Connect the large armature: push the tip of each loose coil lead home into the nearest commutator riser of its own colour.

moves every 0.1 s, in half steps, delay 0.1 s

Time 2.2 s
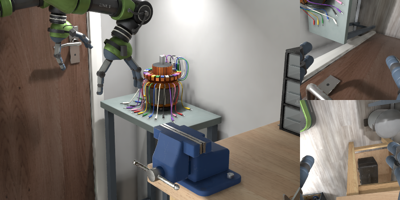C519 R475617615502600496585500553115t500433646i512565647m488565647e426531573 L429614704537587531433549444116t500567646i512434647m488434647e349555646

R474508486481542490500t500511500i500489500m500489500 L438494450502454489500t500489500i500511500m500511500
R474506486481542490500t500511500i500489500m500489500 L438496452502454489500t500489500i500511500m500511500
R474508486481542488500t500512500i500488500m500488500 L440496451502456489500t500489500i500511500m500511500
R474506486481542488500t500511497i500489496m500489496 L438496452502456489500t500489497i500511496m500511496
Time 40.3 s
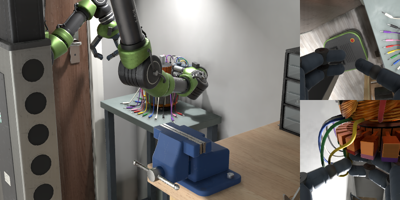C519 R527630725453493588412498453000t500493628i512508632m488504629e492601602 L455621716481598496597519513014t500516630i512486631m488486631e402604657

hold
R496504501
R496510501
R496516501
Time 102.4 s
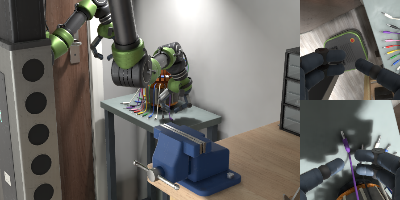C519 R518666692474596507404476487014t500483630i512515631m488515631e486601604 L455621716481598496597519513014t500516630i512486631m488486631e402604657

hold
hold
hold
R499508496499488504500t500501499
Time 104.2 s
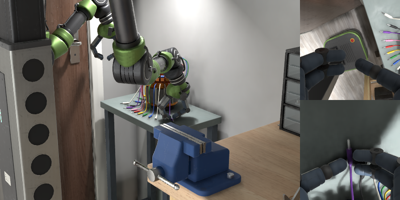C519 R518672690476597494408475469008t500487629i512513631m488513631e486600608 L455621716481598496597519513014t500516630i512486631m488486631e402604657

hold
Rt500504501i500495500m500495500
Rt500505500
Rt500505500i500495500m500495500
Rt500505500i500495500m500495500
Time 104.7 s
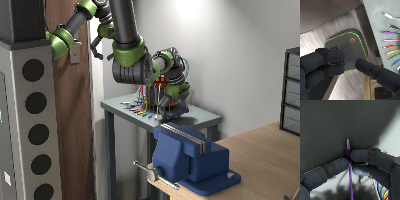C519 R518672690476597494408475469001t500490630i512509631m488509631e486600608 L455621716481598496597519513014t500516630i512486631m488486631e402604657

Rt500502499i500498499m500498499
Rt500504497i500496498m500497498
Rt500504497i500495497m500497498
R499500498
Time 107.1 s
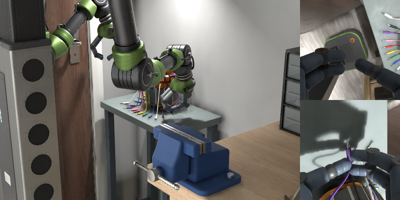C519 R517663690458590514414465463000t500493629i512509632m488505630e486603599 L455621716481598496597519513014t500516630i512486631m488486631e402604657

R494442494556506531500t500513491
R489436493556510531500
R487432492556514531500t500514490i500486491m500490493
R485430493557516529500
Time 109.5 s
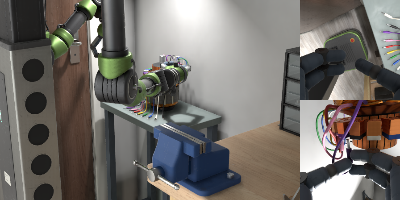C519 R522626713501499600400500501000t500494628i512509632m488504630e476605579 L455621716481598496597519513014t500516630i512486631m488486631e402604657

R500500500498500501500
hold
R498504501
R497506499
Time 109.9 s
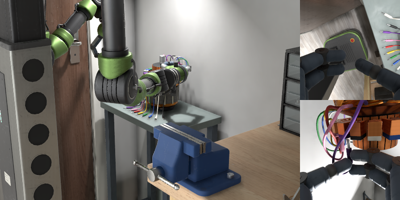C519 R522627713501500600400499501000t500494628i512509632m488504630e476605579 L455621716481598496597519513014t500516630i512486631m488486631e402604657

R497510499
R499512498
hold
hold
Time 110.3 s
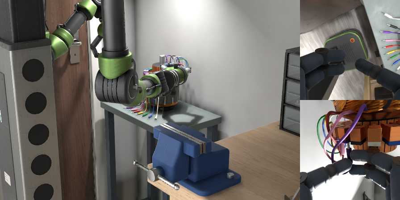C519 R522628714501500600400499501000t500494628i512509632m488504630e476605580 L455621716481598496597519513014t500516630i512486631m488486631e402604657

hold
R499510496t500520483i500480486m500485489
R499518496t500521481i500478484m500483487
R499524496t500522480
R497526497
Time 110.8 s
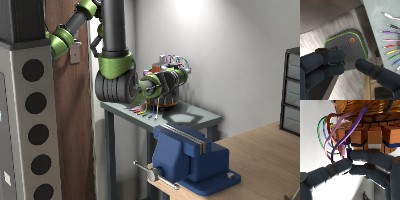C519 R522629713501500600400499501000t500494628i512509632m488504630e476605580 L455621716481598496597519513014t500516630i512486631m488486631e402604657

R497524497
hold
hold
R497514497
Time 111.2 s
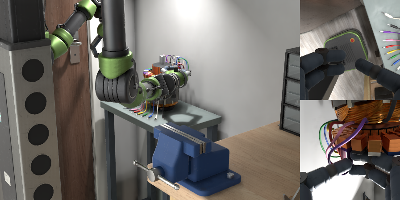C519 R522631714501499600400500501000t500494628i512509632m488504630e476605581 L455621716481598496597519513014t500516630i512486631m488486631e402604657

hold
R497512497
R497506497
R497498497t500521481
R497496497t500515487i500484488m500489491
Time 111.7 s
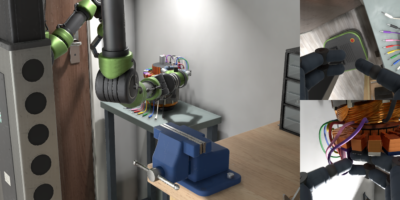C519 R522631714501500600400499501000t500494628i512509632m488504630e476605581 L455621716481598496597519513014t500516630i512486631m488486631e402604657

R498496494t500502496i500496494m500501497
R497496486t500491501i500505498m500510500
R498496475t500490502i500507499m500511501
R499492462t500490503i500508501
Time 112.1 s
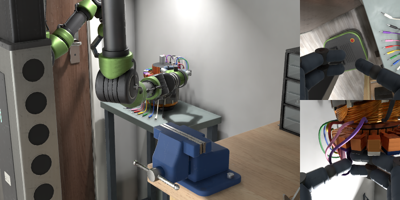C519 R522631713501500600400499501000t500492627i512509630m488507629e476605580 L455621717481598496597519513014t500516630i512486631m488486631e402604657

R500490458t500496501i500504500m500504501
R499490466i500501500
hold
hold
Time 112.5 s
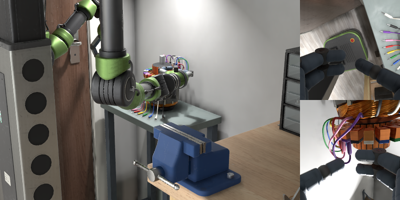C519 R522630707501500600400499501015t500484629i512516630m488515631e474605574 L455621716481598496597519513014t500516630i512486631m488486631e402604657

hold
R497506492494484506500
R494514483485468512500
R494528477474456518500
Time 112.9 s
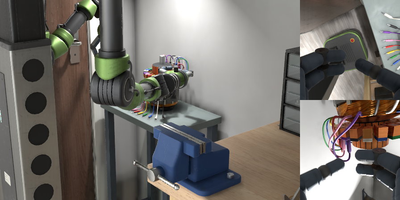C519 R522630706499501600400499499014t500484629i512516631m488515631e473605573 L455621716481598496597519513014t500516630i512486631m488486631e402604657

R493538475469452521500
R491542475463450522500
R490542478457450517500
R489540481449452512500
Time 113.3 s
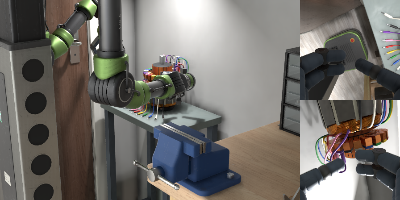C519 R520636703471515595405485474014t500484629i512515631m488515631e473605575 L455621716481598496597519513014t500516630i512486631m488486631e402604657

R490536482443458506500
R490530484438468499500
R489526487433476492500
R490524489432484488500
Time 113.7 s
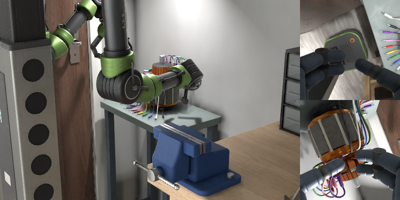C519 R518643699448540575415469458014t500484629i512515631m488515631e478605583 L455621716481598496597519513014t500516630i512486631m488486631e402604657

R490520491433492484500
R490520491433498479500
R488518491434502475500
R487518492433506473500
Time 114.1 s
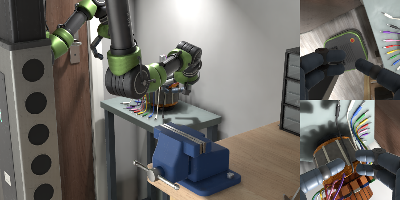C519 R516647697447566553415460465014t500484629i512515631m488515631e483604591 L455621716481598496597519513014t500516630i512486631m488486631e402604657

R486518490435510472500
R486518490438512469500
R486516490439514466500
R487512494451512471500
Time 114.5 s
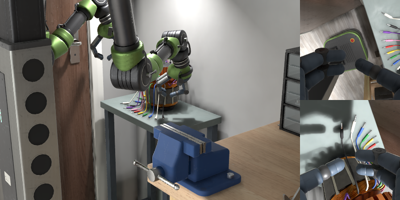C519 R515651695460589524408464484014t500484629i512515631m488515631e485602602 L455621716481598496597519513014t500516630i512486631m488486631e402604657

R492506496470508481500
hold
hold
hold
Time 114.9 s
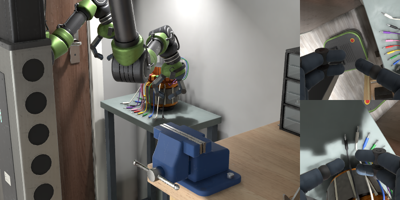C519 R513653694476597502403476498014t500484629i512515631m488515631e485600610 L455621717481598496597519513014t500516630i512486631m488486631e402604657

hold
R495518491501500502500t500502499i500499499m500499499
R490536484501500504500t500508496i500494497m500494497
R488552479t500502499i500498499m500498499
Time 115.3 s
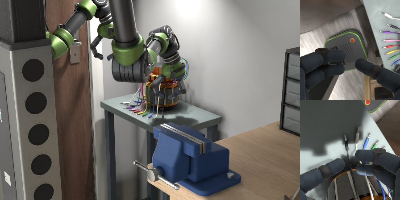C519 R513654694476597501403476498014t500484629i512515630m488515630e485600610 L455621716481598496597519513014t500516630i512486631m488486631e402604657

R489554481501498504500t500508495i500493497m500493497
R492554490t500500501i500500501m500500501
R494552500t500506498i500496499m500496499
R497544520t500495504i500502502m500503502
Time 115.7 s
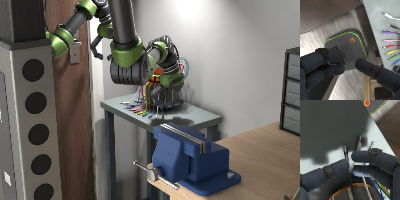C519 R511663691473596501404473497002t500491626i512510628m488510628e484601607 L455621716481598496597519513014t500516630i512486631m488486631e402604657

R497532533i500502502
R499522532t500495503m500503502
R499518522
R499516509
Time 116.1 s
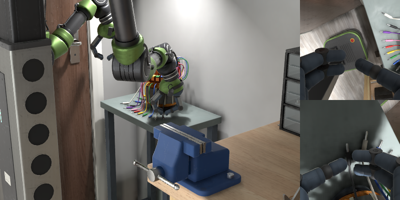C519 R511670695473596501404473497007t500487629i512511630m488512630e485599612 L455621716481598496597519513014t500516630i512486631m488486631e402604657

R501514502
hold
hold
hold
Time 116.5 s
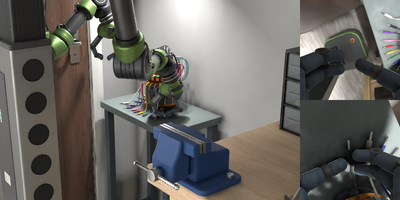C519 R511673697473596501404473497007t500488629i512512631m488512630e486598614 L455621716481598496597519513014t500516630i512486631m488486631e402604657

Rt500498501
R497500499t500498502
R496500499
R494498500t500497502
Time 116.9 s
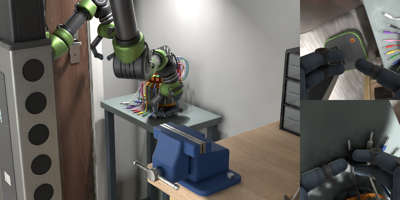C519 R511673697473596501404473497007t500488628i512512631m488512630e486598614 L455621716481598496597519513014t500516630i512486631m488486631e402604657

Rt500497502
hold
hold
Rt500504501i500495500m500495500
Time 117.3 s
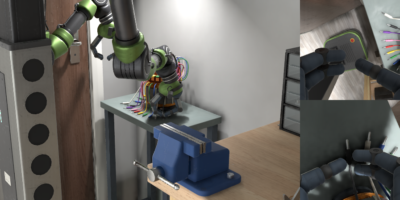C519 R510672697474596501404474497008t500487629i512512631m488512631e485598614 L455621716481598496597519513014t500516630i512486631m488486631e402604657

hold
Rt500505500i500495500m500495500
Rt500505500i500495500m500495500
R499500498t500500499i500500499m500495500
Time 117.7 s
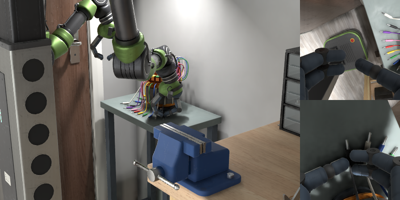C519 R510672697473596501404473497000t500491630i512508631m488508631e485598614 L455621716481598496597519513014t500516630i512486631m488486631e402604657

Rt500499500i500500499m500495500
Rm500494499
Rt500502499i500498499m500499499
Rt500505498i500496499m500499498
